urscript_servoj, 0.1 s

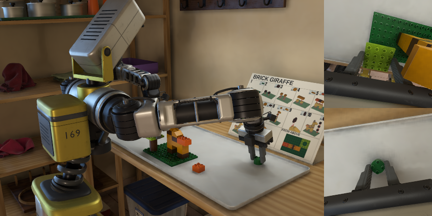R joints 101 40 -115 85 -89 61 36, 557 -221 27, 25 4 -97, 16 -99 0, 30. L joints 97 38 -94 129 -85 87 94, 310 103 82, 1 0 -100, 5 -100 0, 63. Torso joints 319. Base. Camera -346 -1005 549, 52 81 -27, 84 -54 -3
servoj([1.7582, 0.6940, -2.0052, 1.4840, -1.5493, 1.0676, 0.6308]) # right
rq_move(185) # right
servoj([1.6995, 0.6700, -1.6324, 2.2580, -1.4857, 1.5198, 1.6361]) # left
rq_move(110) # left
set_torso([0.319])
set_base([0.000, 0.000, 0.0000])

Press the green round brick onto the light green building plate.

servoj([1.7575, 0.6929, -2.0046, 1.4808, -1.5460, 1.0688, 0.6268]) # right
rq_move(207) # right
servoj([1.6880, 0.6693, -1.6441, 2.2569, -1.5012, 1.5110, 1.6326]) # left
rq_move(133) # left
set_torso([0.318])
set_base([0.000, 0.000, 0.0003])
